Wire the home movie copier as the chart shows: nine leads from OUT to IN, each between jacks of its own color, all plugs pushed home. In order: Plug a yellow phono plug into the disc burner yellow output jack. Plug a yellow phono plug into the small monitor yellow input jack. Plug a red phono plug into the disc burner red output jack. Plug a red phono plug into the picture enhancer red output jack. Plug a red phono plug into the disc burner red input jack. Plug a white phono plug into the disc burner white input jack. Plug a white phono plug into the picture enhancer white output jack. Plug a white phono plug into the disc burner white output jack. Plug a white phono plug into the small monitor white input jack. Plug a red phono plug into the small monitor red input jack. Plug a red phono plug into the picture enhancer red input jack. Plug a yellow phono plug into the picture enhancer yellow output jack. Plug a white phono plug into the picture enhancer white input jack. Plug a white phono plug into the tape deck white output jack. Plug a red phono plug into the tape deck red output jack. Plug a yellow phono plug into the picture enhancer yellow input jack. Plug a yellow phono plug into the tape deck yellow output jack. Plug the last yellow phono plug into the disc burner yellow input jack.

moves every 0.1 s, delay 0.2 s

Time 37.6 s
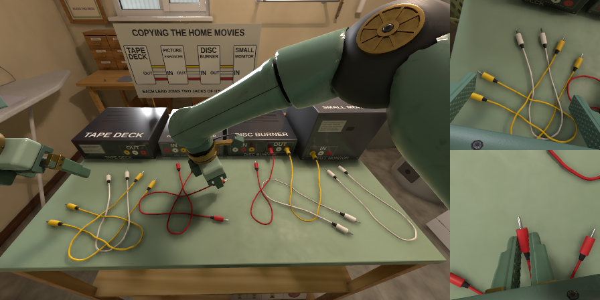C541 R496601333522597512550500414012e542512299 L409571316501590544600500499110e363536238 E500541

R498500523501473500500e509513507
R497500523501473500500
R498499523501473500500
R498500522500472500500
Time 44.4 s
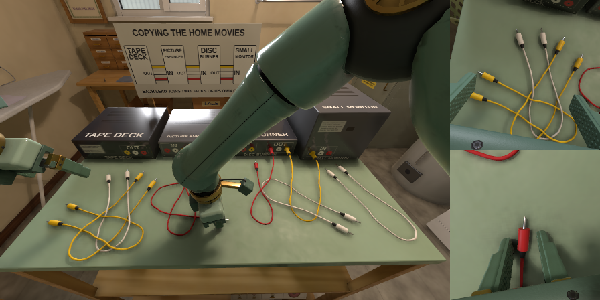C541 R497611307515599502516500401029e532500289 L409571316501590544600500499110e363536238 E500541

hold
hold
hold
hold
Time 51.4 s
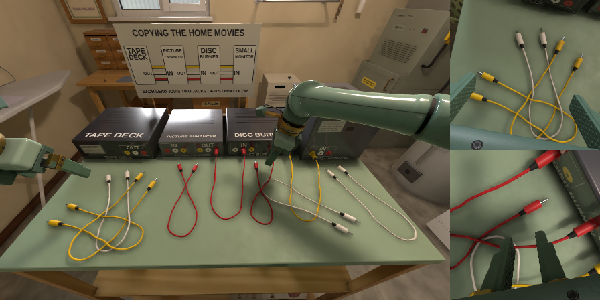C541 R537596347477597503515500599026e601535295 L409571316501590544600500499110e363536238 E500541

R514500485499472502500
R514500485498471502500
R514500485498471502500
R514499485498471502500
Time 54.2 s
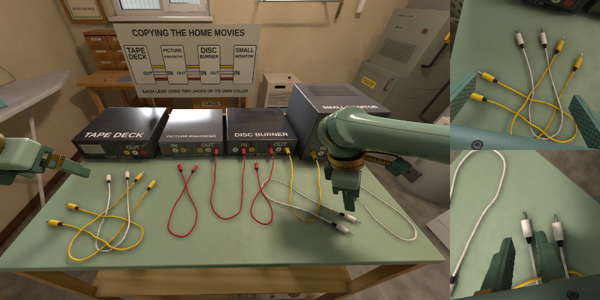C541 R582599310537590476446500416026e619539281 L409571316501590544600500499110e362536238 E500541

R500500499500500500500
hold
R501500499500500500496
R502507498500501500500
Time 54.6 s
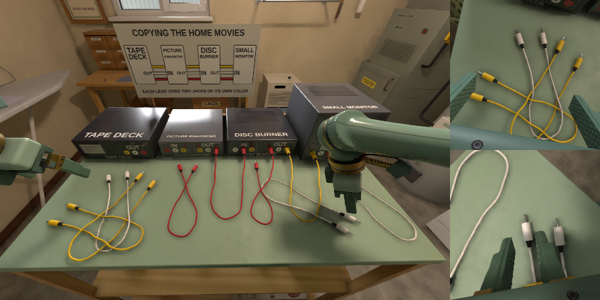C541 R582599310538589476447500415026e619540280 L409571316500590544600500499110e363536238 E500541

R504515496500503500500
R506521495500503500500
R505523495501503500500
R503519496
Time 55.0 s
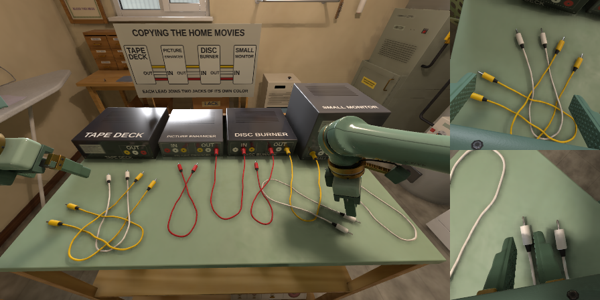C541 R583604308537589475444500417022e620543279 L409571316501590544600500499110e363536238 E500541

R501512498
R500506500
R500502500500500500478
hold
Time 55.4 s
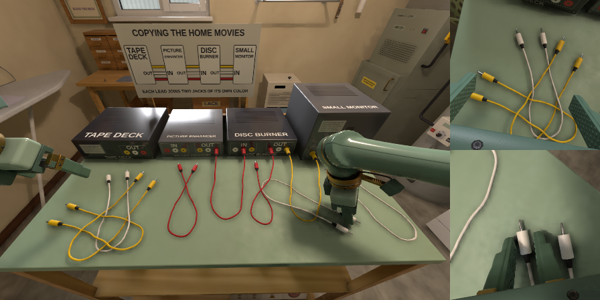C541 R584611307537589475443500418022e621547278 L409571316501590544600500499110e363536238 E500541

hold
hold
R500498500
R500494500
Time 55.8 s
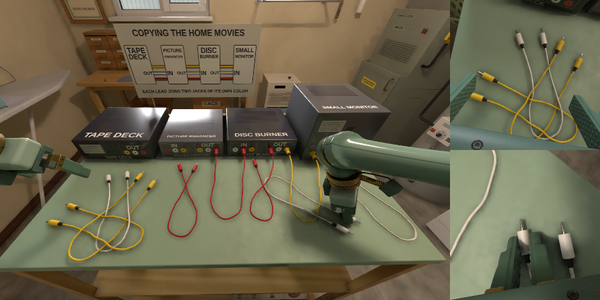C541 R584611308537589475443500418012e621547278 L409571316500590544600500499110e363536238 E500541

R499487500
R498477500500502501500
R496468502500505500500
R493467506500511500500
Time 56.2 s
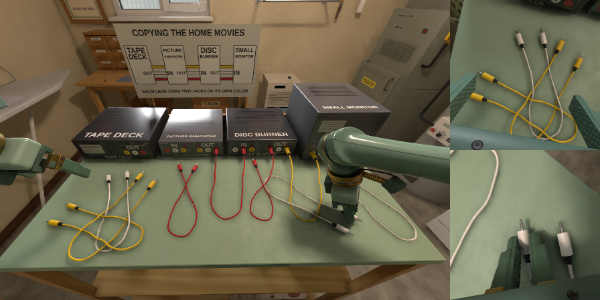C541 R584605308536590475442500418012e621544278 L409571316500590544600500499110e363536238 E500541

R491471510500517500500
R492482514499523500500
R495491516500528500500
R496497517500530500500
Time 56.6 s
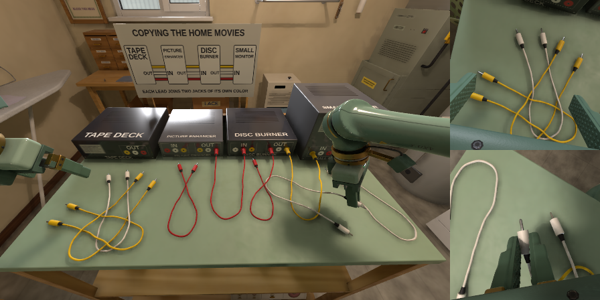C541 R581594313528589465422500438012e618535282 L409571316500590544600500499110e363536238 E500541

R497499517501530501500
R496500517501529501500
R496500518501529500500
R493500517500530500500
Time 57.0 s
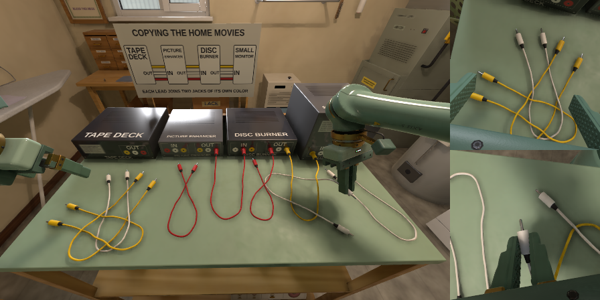C541 R579593319512590457404500472012e615533285 L409571316500590544600500499110e363536238 E500541

R491500516500530500500
R490500516501530500500
R489499516501530500500
R488499516501530500500
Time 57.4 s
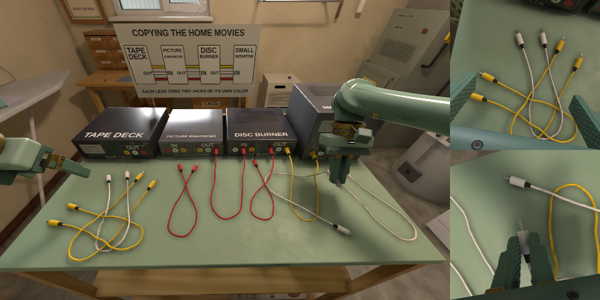C541 R576593326494589456401500515012e612533287 L409571316500590544600500499110e363536238 E500541

R488500516501530500500
R487500516500530501500
R486500514501530500500
R483499512501530500500e504496496
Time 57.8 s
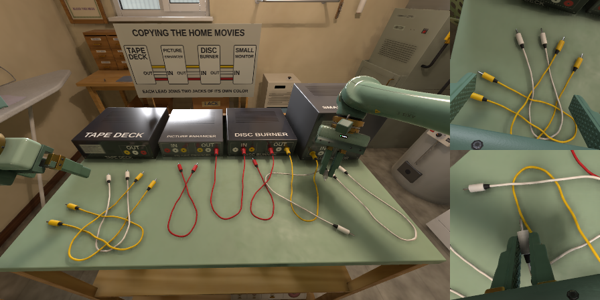C541 R570593334473589464420500560012e612534287 L409571316500590544600500499110e362536238 E500541

R482499511501530500500
R482499510501529500500
R481500510501529500500
R480499511501530501500
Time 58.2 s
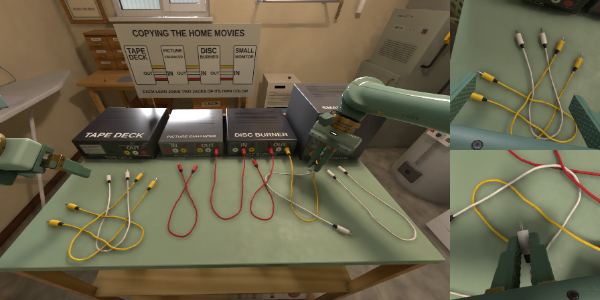C541 R562594339462590479453500588012e614533286 L409571316500590544600500499110e363536238 E500541

R481499512500530501500e503495497
R480499515500530500500e500491498
R477499516501530500500
R476498515501529500500
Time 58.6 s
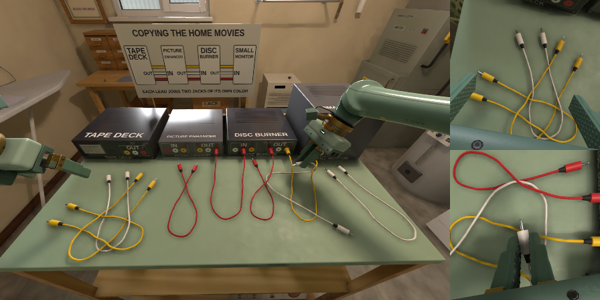C541 R554594345456590497495501600012e614531285 L409571316500590544600500499110e362536238 E500541

R475499514501529500500
R474499514501530500500
R474499514501530500500e484481509
R474498512501530500500e479475510
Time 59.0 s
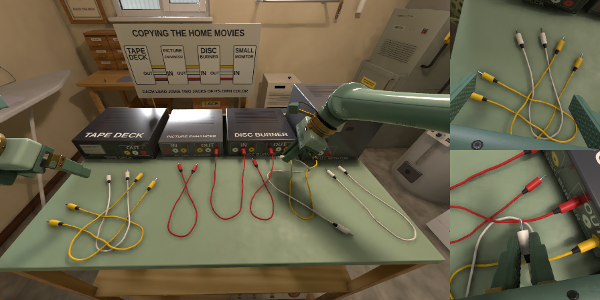C541 R543594351459590516537500593012e611527287 L409571316500590544600500499110e362536238 E500541

R473499509500530500500e474477512
R471498507500530501500e471481513
R470499506501530501500e470486514
R469499506501531500500e465489515
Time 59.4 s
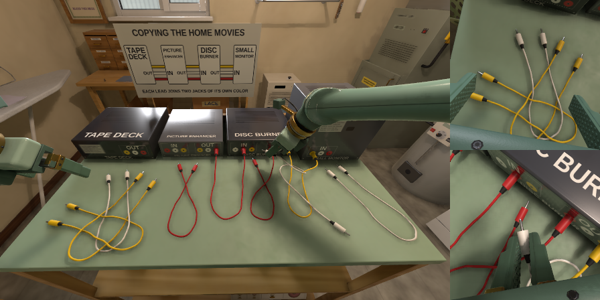C541 R533593354468590530569500573012e601518292 L409571316500590544600500499110e363536238 E500541

R468499505500531500500e459487514
R468498504501530501500e457492514
R470500503501529501500e455495512
R474506503500525501500
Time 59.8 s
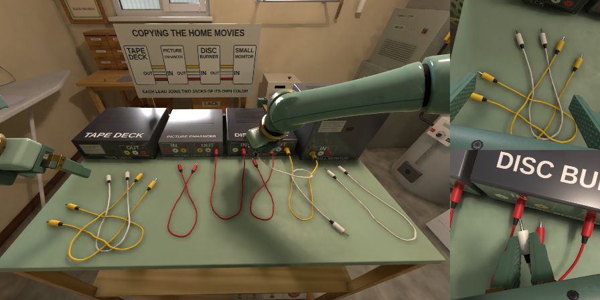C541 R520594357484590541593500537012e584514298 L409572316500590544600500499110e363536238 E500541

R480510504500520500500
R487515504500514500500e475511507
R492518503500510500500e486518507
R495516503500506501500e493518506
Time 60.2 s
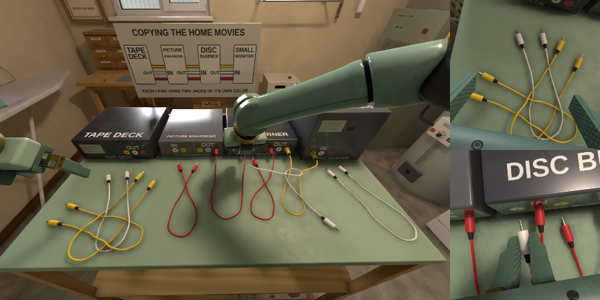C541 R512598358497590543600499507012e569515302 L409571316500590544600500499110e363536238 E500541

R496511502501504501500
R498505501501502500500
hold
hold
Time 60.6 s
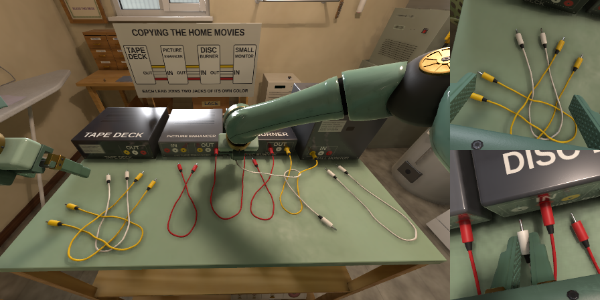C541 R510603359500590544600500500012e566520304 L409571316500590544600500499110e363536238 E500541

hold
hold
R501500502
R502501504
R501502505500501500500
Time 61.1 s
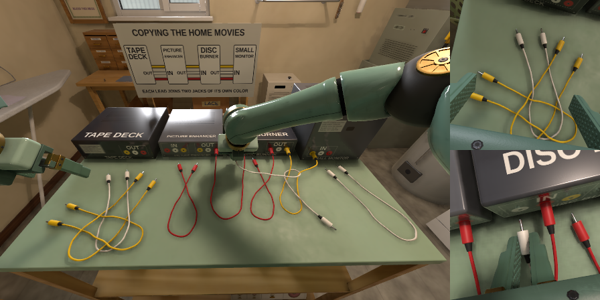C541 R510603360500590544600500500012e566520304 L409571316501590544600500499110e363536238 E500541

R501501504501501500500
R500500504
R500500505
R500500505
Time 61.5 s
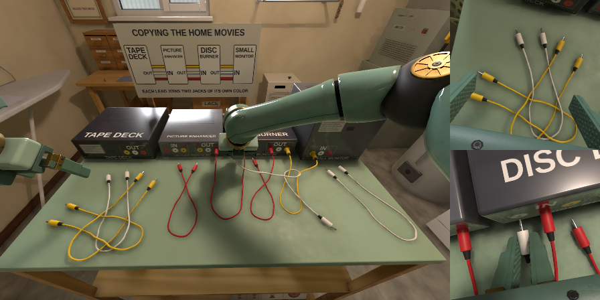C541 R510603362500589545600500500012e566521304 L409571316501590544600500499110e363536238 E500541

R500500505
R501499506501500500500
R501499507
R501499508
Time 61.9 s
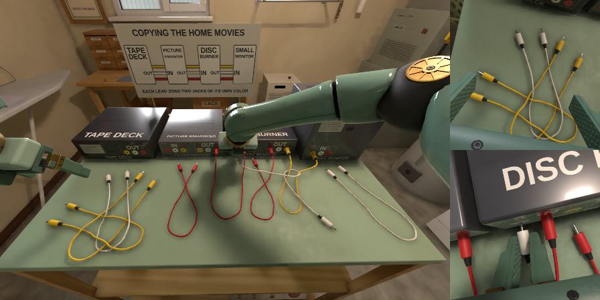C541 R510604364500590545600500500012e565523305 L409571316500590544600500499110e363536238 E500541

R501499508
R501499509502500500500
R501500510
R501500510
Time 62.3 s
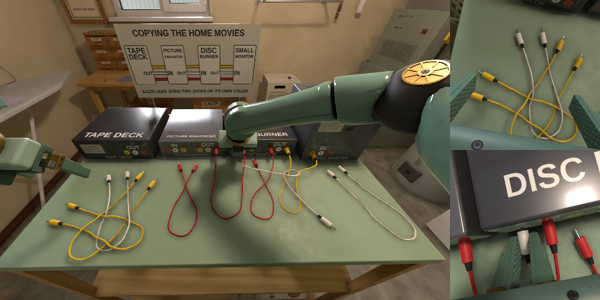C541 R510604366500590544600500500012e565524305 L409571316500590544600500499110e363536238 E500541

hold
hold
R501499503
R501499500502500500510
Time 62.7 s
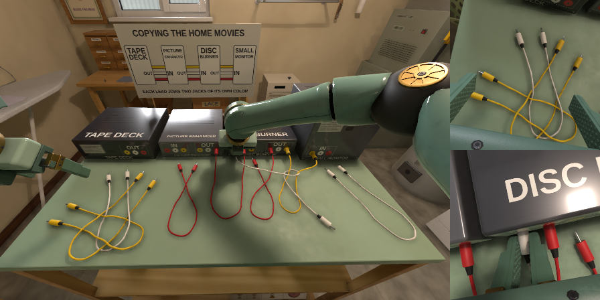C541 R510604367500589545600500500012e564524305 L409571316500590544600500499110e363536238 E500541

R501499500502500500507
hold
R500500499
R500499499
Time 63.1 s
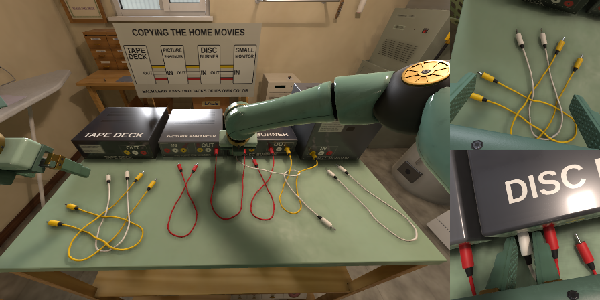C541 R510603366500589546600500500019e565523305 L409571316501590544600500499110e363536238 E500541

R501494498500499500500
R502488497500497500500
R505483493500491500500
R509481490500485500500
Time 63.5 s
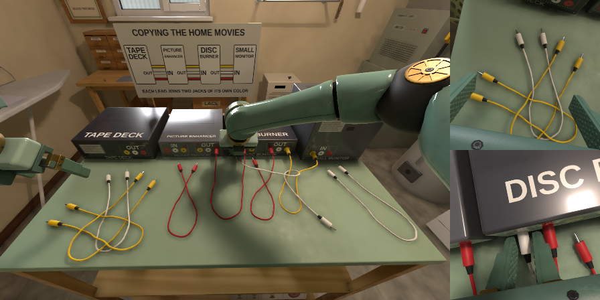C541 R511601365499589546600500502019e566522304 L409571316501590544600500499110e363536238 E500541

R511486487500478500500
R512492486500472500507
R511497485499470499500
R511499484499470499500e535509491
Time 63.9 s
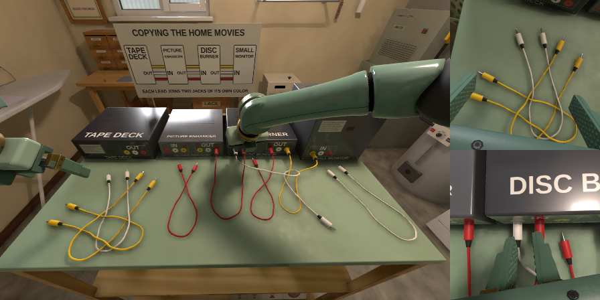C541 R515595360483589543593500537026e580520301 L409571316501590544600500499110e363536238 E500541

R511501484499469500500e533510490
R512501484500469500500e531513490
R512501483500469500500
R512501483499470500500
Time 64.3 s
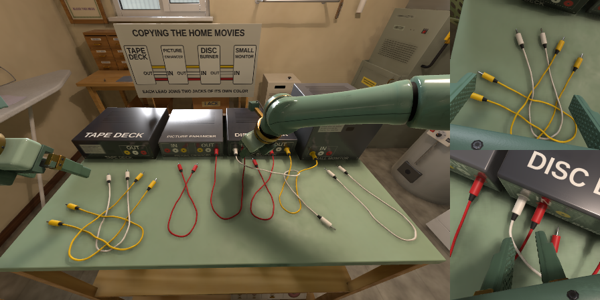C541 R519595354468589534572500569026e594524298 L409571316501590544600500499110e363536238 E500541

R512500483499470500500
R513500482499469499500
R513500483500469499500
R513500483500469500500
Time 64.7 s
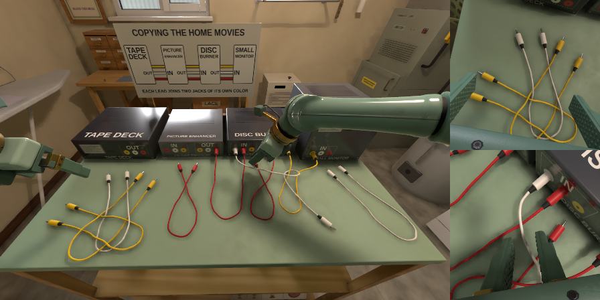C541 R525595346457589514531500595026e603531294 L409571316501590544600500499110e363536238 E500541

R513500482499469500500
R514500482499470500500
R514500482500470499500
R514501482500470499500e500503500
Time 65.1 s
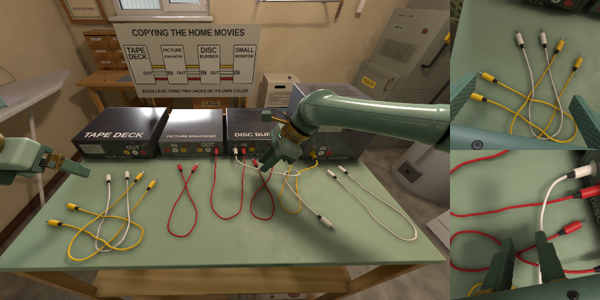C541 R530595339454589494487500599026e607536292 L409571316501590544600500499110e363536238 E500541

R515500482500469499500e498501501
R515500483499469500500e497502502
R515500483499469500500
R516500484500470499500
